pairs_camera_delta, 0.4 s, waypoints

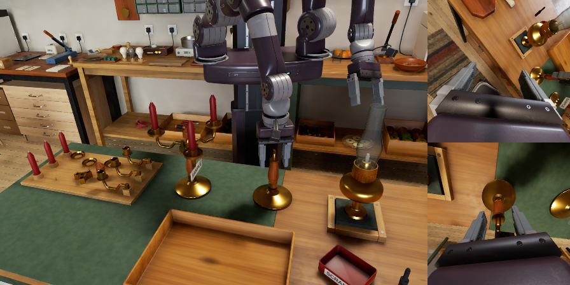R 173 55 903, 6 87 49, -100 7 1, 56. L 482 -127 985, 6 100 -7, -91 2 -42, 94. Base. Camera 633, -5 -87 -49

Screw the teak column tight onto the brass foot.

R: position x=+0 y=-1 z=+0 rotation rx=-0.4 ry=-3.2 rz=-1.6 | L: position x=+0 y=+0 z=+0 rotation rx=-0.1 ry=+0.0 rz=-0.1 | base forward=+0 left=+0 turn_left=+0.0
